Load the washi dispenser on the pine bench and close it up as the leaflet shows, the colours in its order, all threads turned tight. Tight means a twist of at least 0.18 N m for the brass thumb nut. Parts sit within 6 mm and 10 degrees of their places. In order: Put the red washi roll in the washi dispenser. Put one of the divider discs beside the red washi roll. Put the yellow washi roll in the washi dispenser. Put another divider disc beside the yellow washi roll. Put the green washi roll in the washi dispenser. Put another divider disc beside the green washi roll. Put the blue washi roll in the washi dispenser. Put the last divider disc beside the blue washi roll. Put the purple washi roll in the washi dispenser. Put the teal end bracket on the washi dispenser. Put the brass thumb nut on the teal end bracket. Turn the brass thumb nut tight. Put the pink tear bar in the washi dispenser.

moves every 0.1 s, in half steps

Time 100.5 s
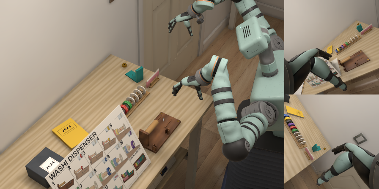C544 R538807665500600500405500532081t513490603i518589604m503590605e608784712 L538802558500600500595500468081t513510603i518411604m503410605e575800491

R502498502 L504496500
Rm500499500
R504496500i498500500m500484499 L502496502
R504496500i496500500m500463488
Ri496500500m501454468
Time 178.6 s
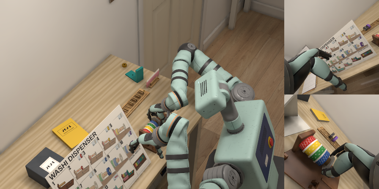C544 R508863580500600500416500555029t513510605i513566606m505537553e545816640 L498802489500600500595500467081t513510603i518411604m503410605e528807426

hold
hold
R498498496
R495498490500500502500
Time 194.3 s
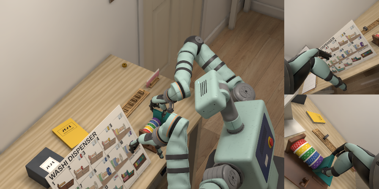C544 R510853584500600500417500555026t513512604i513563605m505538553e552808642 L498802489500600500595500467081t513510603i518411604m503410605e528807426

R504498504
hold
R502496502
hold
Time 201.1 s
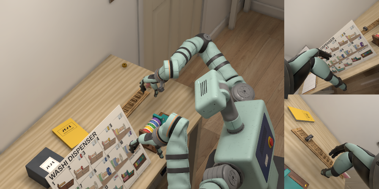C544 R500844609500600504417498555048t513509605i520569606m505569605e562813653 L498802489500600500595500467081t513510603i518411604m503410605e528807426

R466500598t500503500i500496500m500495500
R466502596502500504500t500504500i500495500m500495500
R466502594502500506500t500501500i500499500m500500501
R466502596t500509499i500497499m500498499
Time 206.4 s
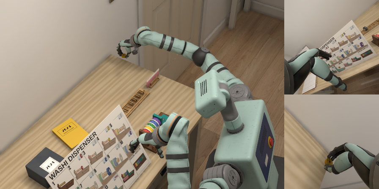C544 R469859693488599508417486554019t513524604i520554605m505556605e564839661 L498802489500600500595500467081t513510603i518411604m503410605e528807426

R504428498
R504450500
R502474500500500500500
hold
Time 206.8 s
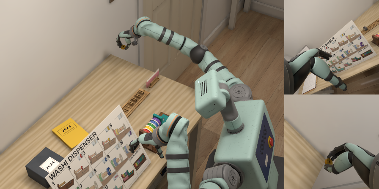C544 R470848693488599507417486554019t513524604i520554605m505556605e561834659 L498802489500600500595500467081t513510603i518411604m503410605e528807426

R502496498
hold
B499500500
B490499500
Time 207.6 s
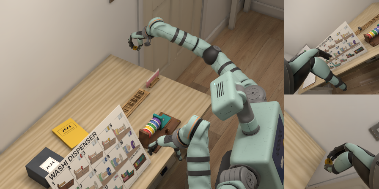C544 R487847689488599508417486554019t513524604i520554605m505556605e576834656 L517801485499600500595501468081t513510603i518411604m503410605e543807423

B471496500
B487498500
hold
hold
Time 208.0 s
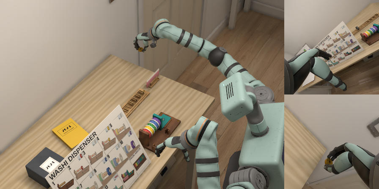C544 R490849689489599507417487554019t513524604i520554605m505556605e582834654 L519803485501600500595499468081t513510603i518411604m503410605e550807422

hold
hold
hold
hold
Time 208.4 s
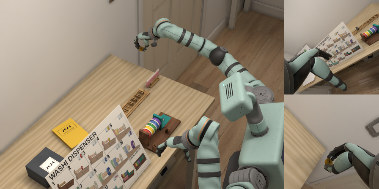C544 R492847688488599508417486554019t513524604i520554605m505556605e583834655 L521802485500600500595500467081t513510603i518411604m503410605e550807422

hold
hold
hold
R509494483500494500500
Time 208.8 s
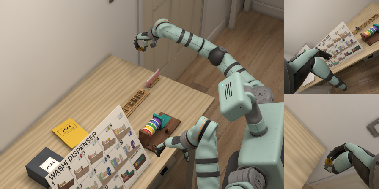C544 R491848688488599507417486554019t513524604i520554605m505556605e583834655 L520802485500600500595500468081t513510603i518411604m503410605e550807422

R514496465500488500500
R518498445500482500500
R523498426500474498500t501510498i499495499m500495498
R526496414500470498500t501511498i499494499m500494498
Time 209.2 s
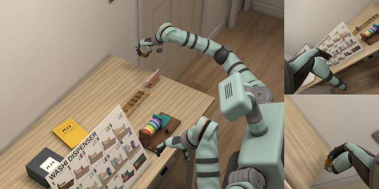C544 R495848674488599507409486539019t513524604i520554605m505556605e590836658 L520802485500600500595500468081t513510603i518411604m503410605e550807422

R530494406498468498500t501512497
R530496404498466498500t501513496i499494498m500493497
R528496404498466498500i499493498
R530496404498466498500
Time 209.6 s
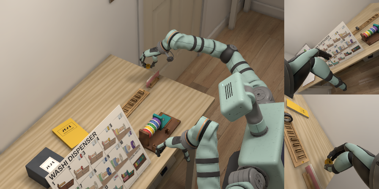C544 R501848653487599503402487516018t513524604i520553605m505556604e596836661 L520802485500600500595500468081t513510603i518411604m503410605e550807422

R530496404498466498500
R528496404498466498500
R528496404498464498500
R530496404498464498500
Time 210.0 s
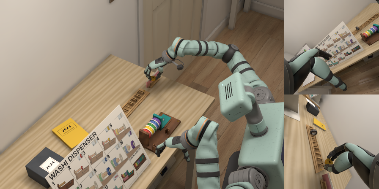C544 R507848632487599500401488490018t512524604i520553605m505555604e598836662 L520802485500600500595500468081t513510603i518411604m503410605e550807422

R530496404498466498500
R528496404498466498500
R528496404498466498500
R528498404498466498500
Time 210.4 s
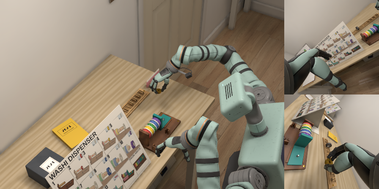C544 R513848610489599497407489465018t512524604i520553605m505555604e594837660 L520802485500600500595500468081t513510603i518411604m503410605e550807422

R528502406500466498500
R523518420500470498500
R518538439498476498500
R512560463498486498500t502512497i499495499m500495499
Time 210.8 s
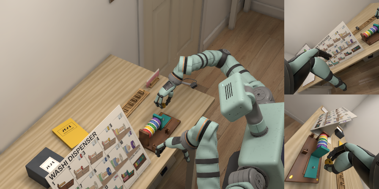C544 R517855594491599495416490447018t512524604i520553605m505555604e588840658 L520802485500600500595500468081t513510603i518411604m503410605e550807422

R507572484t502513497m500494499
R504560496t501509498i499496499m500496499
R504538500
R504516500i499495498m500495498
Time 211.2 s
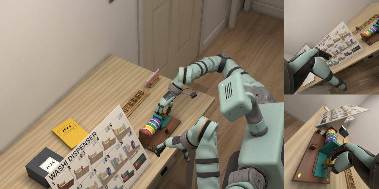C544 R517867593491599495416490446018t513524605i520554605m505556605e589847659 L520802485500600500595500468081t513510603i518411604m503410605e550807422

R502502500
hold
hold
hold
hold
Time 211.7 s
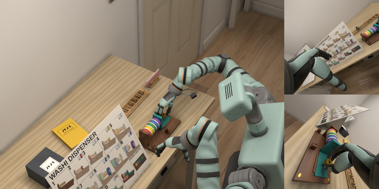C544 R517867593492599495416490446018t513524605i520554605m505556605e589848659 L520802485500600500595500468081t513510603i518411604m503410605e550807422

R504500500498500502500
R504504498496500504500
R502506500498500504500
R502506500
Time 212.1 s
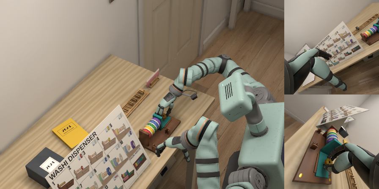C544 R517868593489599493416487447018t513524605i520554605m505556605e590849659 L520802485500600500595500468081t513510603i518411604m503410605e550807422

R502504500
R502504500
R502504500
R502504500
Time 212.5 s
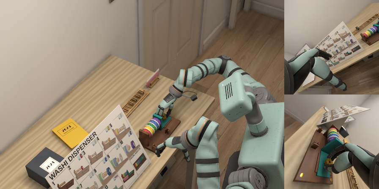C544 R517870593489599493416487447018t513524605i520554605m505556605e591850659 L520802485500600500595500468081t513510603i518411604m503410605e550807422

Rt501511497
Rt501512497i499495499
Rt501513496i499494498m500494498
R502502500t501514496i499493498
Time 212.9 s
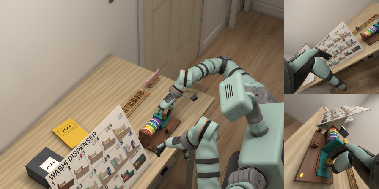C544 R517870593489599493416487447018t513524604i520554605m505556605e591851659 L520802485500600500595500468081t513510603i518411604m503410605e550807422

R502502500500502500500
R500502500500514498500t501513496
R500504500502530494500m500493498
R498506500503554492500
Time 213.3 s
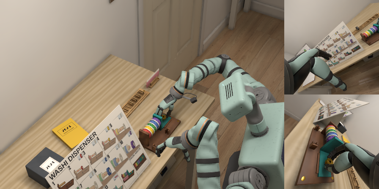C544 R517870593491600496408491462018t512524604i520553605m506556605e590849659 L520802485500600500595500468081t513510603i518411604m503410605e550807422

R498508500503578490500
R498500500502588494500
R500496500502590498500
R500496500502590500500
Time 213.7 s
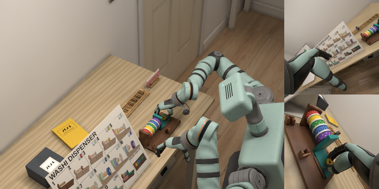C544 R517872593495600501404495526018t512524604i520552605m506555605e580839653 L520802484500600500595500468081t513510603i518411604m503410605e550807422

R500496500502582502500
R502496500502552502500
R502496502t503515496i499496499
Rt503513497i499497499m499495498
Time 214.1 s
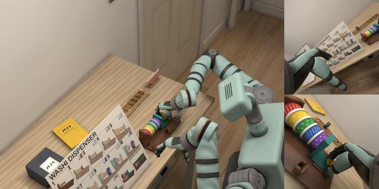C544 R517871593495600503417494555018t512524604i520553605m506555605e572830646 L520802485500600500595500468081t513510603i518411604m503410605e550807422

Rt503510498i499498500m499496499
Rt501509498m500497499
Rt500503500i500499500m500499500
R502496500t499500500i500500499m501500500
Rt499499500i500501500m500501500
Rt500499500i500502500m500502500
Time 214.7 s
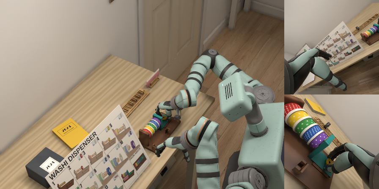C544 R517871593495600503417494555022t513521605i519554605m506556605e572830646 L520802485500600500595500468081t513510603i518411604m503410605e550807422

Rt500498499i500502500m500503500
Rt500497499i500503500m500503500
Ri500502500
Rt500499500i500502500
Ri500502500
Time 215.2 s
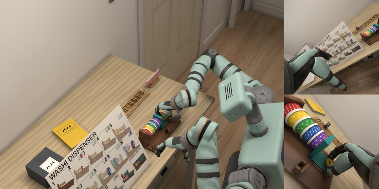C544 R517871593495600504417494555027t512519604i520557605m506560605e572830646 L520802485500600500595500468081t513510603i518411604m503410605e550807422

R504498504
R507498522
R506496536
R488496507
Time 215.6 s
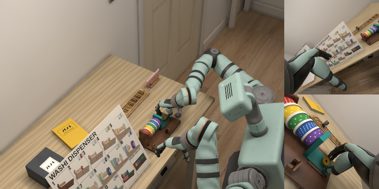C544 R517871597495600503417494555028t512519604i520559605m506560605e575831649 L520802485500600500595500468081t513510603i518411604m503410605e550807422

R472498470
R477498451
R495496452t506507500
R523498476
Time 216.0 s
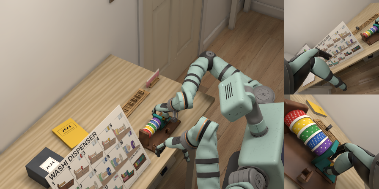C544 R513871589495600504417494555029t512518605i520559605m506560605e568830642 L520802485500600500595500468081t513510603i518411604m503410605e550807422

R541496509t501501500
R541496537498500500500e534510536
R529498552m499497499
R509498546t499500500i500498500m498493498
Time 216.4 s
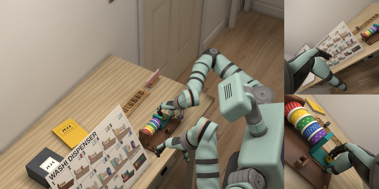C544 R520871595495600503416494555031t513519605i521564606m506561606e575830648 L520802485500600500595500468081t513510603i518411604m503410605e550807422

R486496525
R465498490m500499500
R461498462m500501501
R477498451
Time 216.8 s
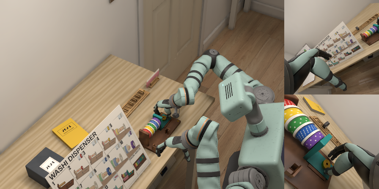C544 R514871594496600503416495555033t507514605i520559605m505559605e572831646 L521802485500600500595500467081t513510603i518411604m503410605e550807422

R495498454t507506500
R523498478
R543496509t501501500
R541496537
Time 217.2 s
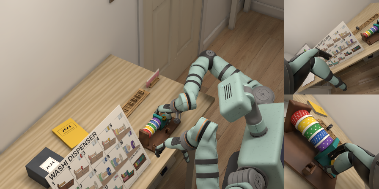C544 R517871589495600503417494555030t513519605i520559605m506563607e570828644 L520802484500600500595500468081t513510603i518411604m503410605e550807422

R529498552m500496499
R509498544m500493498e528520526
R484496525i498495499m500498499e505522508
R465496492e477516483
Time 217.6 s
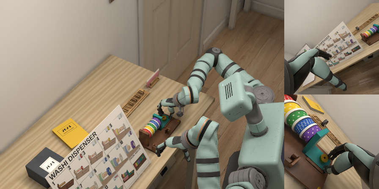C544 R518871598495600503416494555028t513519605i520560605m506559605e576831650 L521802485500600500595500468081t513510603i518411604m503410605e550807422

R462500464i499500500
R477498451i500501500
R497498452t506507499
R523496478
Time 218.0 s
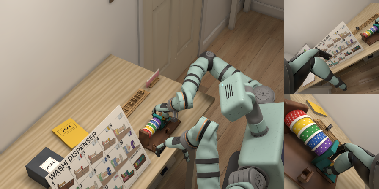C544 R513872589496600503417495555029t512518605i520560605m505559605e568830642 L520802485500600500595500468081t513510603i518411604m503410605e550807422

R541496509t500501500
R541496537
R529498552
R509498544i500498500m499493499
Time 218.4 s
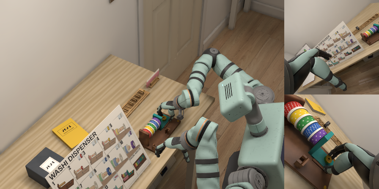C544 R520871595495600503416494555031t513519605i521564605m506561605e575829648 L520802485500600500595500468081t513510603i518411604m503410605e550807422

R484498525i499495500m500498500
R465496492i500498500
R462498464m500501500
R477498451
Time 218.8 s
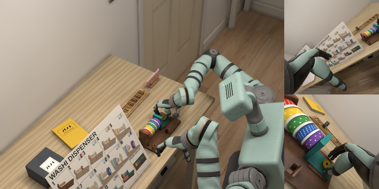C544 R514871594496600503416495555034t507513605i520559605m505559605e572831646 L521802485500600500595500468081t513510603i518411604m503410605e550807422

R497498452t507507500e466502466
R523498478
R541496509t501502500
R540496535
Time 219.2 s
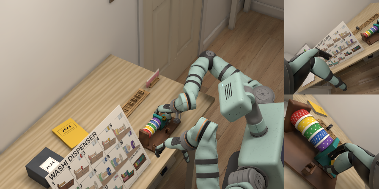C544 R517872589495600503417494555029t514519605i520559605m506563606e570829644 L520802484500600500595500468081t513510603i518411604m503410605e550807422

R529498552t499500500
R509498546m499493499
R486496525m500497500
R467498492m500499500
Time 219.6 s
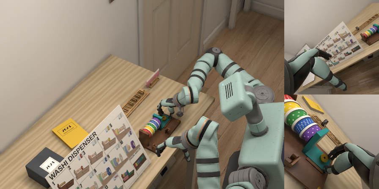C544 R518871598495600503416494555027t513519605i520560605m505559605e576831650 L521802485500600500595500468081t513510603i518411604m503410605e550807422

R462498464
R477496451m500501500
R495498454t507506500
R521500479
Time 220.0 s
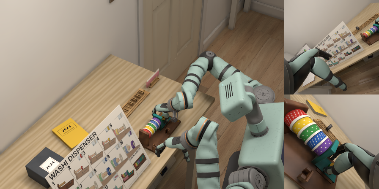C544 R513872589496600503417495555029t512518605i520559605m505560606e568830642 L520802485500600500595500468081t513510603i518411604m503410605e550807422

R541496507t501501500
R542496535e532508532
R531496552
R507498546m499493498
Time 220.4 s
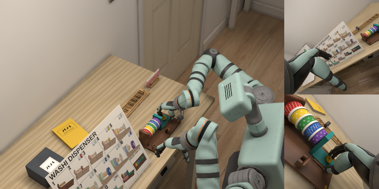C544 R520872595495600503416494555032t513519605i521564606m506562606e575830648 L520802484500600500595500468081t513510603i518411604m503410605e550807422

R484498527
R467498492m500499500
R463498462
R477496451
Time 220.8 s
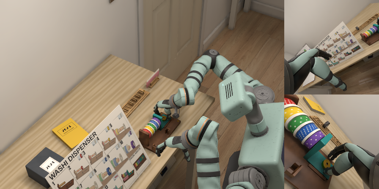C544 R514872594496600503416495555033t508513605i520559605m505559605e572831646 L521802485500600500595500468081t513510603i518411604m503410605e550807422

R495496454t505506499
R523498478t502504499
R541496509
R541496537
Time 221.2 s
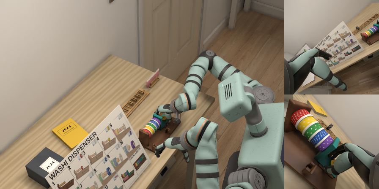C544 R517872589495600503417494555029t513520604i520559605m506563606e570829644 L520802484500600500595500468081t513510603i518411604m503410605e550807422

R529498548t500499500m499497499
R505498522m499494498
R481498491
R481498485i499496499
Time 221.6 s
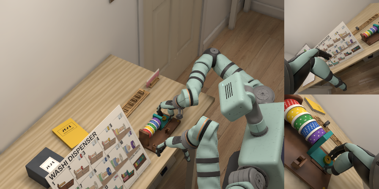C544 R518872594495600503416494555028t513519604i520560605m505559605e573830647 L521802485500600500595500468081t513510603i518411604m503410605e550807422

hold
R500496500i500500501
Ri500501500
R504496504i500501500e500512502
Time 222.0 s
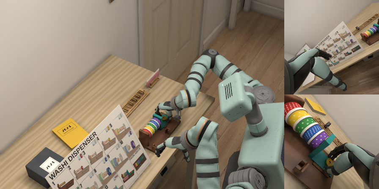C544 R517872593495600503417494555028t513519604i520559606m505559605e572830646 L520802485500600500595500468081t513510603i518411604m503410605e550807422

R507496522m500500501e513516513
R506498536
R489498509
R472498470t500501500
